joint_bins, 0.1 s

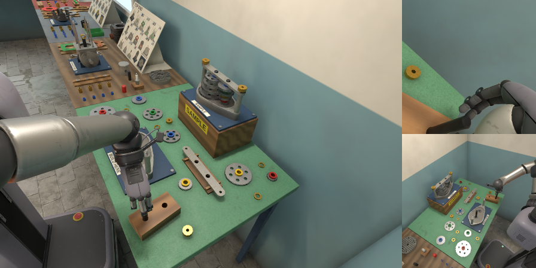R joints 148 45 28 130 92 89 -31, 381 -245 114, 0 0 -100, 7 -100 0, 26, tips 13 20 105, 20 59 106, 6 59 106, -8 34 55. Torso joints 660. Base. Camera 369 -567 636, 30 68 -67, 94 -32 10

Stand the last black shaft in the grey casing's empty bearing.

128 128 128 128 128 128 128 65 128 133 128 128 123 128 128 123 128 128 128 128 128 128 128 128
